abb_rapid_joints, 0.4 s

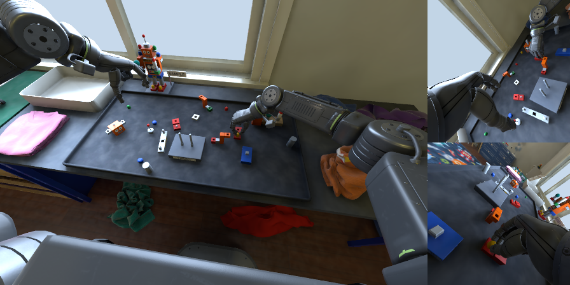R joints 79 23 -94 66 116 -54 -59, 601 -28 40, -2 1 -100, 1 100 1, 5, tips 13 30 105, 20 49 106, 5 47 106, -8 34 55, -18 33 50. L joints 120 77 -101 117 93 -65 15, 511 286 275, 2 0 -100, -89 45 -2, 69, tips 13 2 104, 20 -80 105, 5 -80 105, -9 -34 55, -18 -33 50. Torso joints 607. Base. Camera 168 12 550, 58 8 -81, 14 -99 0
T_ROB_R: MoveAbsJ [79.2,23.4,-93.5,66.3,115.6,-54.3,-59.0], vmax, fine, tool0;
T_ROB_R: g_MoveTo 5.4;
T_ROB_R: Set_thumb [12.8,29.8,105.2];
T_ROB_R: Set_index [20.1,48.8,106.0];
T_ROB_R: Set_middle [5.2,46.8,106.1];
T_ROB_R: Set_ring [-8.1,33.9,55.3];
T_ROB_R: Set_little [-17.9,33.0,50.3];
T_ROB_L: MoveAbsJ [119.8,77.5,-101.3,117.5,92.9,-64.7,15.1], vmax, fine, tool0;
T_ROB_L: g_MoveTo 69.4;
T_ROB_L: Set_thumb [12.9,1.9,104.1];
T_ROB_L: Set_index [20.0,-80.3,105.1];
T_ROB_L: Set_middle [5.4,-80.1,105.0];
T_ROB_L: Set_ring [-8.7,-34.2,55.1];
T_ROB_L: Set_little [-18.2,-32.8,50.2];
Set_torso [606.9];
Set_base [0.0,0.0,0.0];

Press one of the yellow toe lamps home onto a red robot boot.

T_ROB_R: MoveAbsJ [82.5,28.2,-94.0,73.2,114.5,-53.6,-52.2], vmax, fine, tool0;
T_ROB_R: g_MoveTo 29.2;
T_ROB_R: Set_thumb [12.9,16.4,104.4];
T_ROB_R: Set_index [19.1,62.7,105.0];
T_ROB_R: Set_middle [5.4,64.2,106.1];
T_ROB_R: Set_ring [-8.0,33.7,55.9];
T_ROB_R: Set_little [-17.6,32.2,49.9];
T_ROB_L: MoveAbsJ [112.7,56.4,-107.1,120.2,68.1,-58.6,55.1], vmax, fine, tool0;
T_ROB_L: g_MoveTo 69.2;
T_ROB_L: Set_thumb [12.2,1.2,104.0];
T_ROB_L: Set_index [20.3,-80.3,104.9];
T_ROB_L: Set_middle [5.3,-80.2,104.9];
T_ROB_L: Set_ring [-8.8,-34.4,55.1];
T_ROB_L: Set_little [-17.9,-32.8,50.3];
Set_base [-0.1,0.1,0.0];
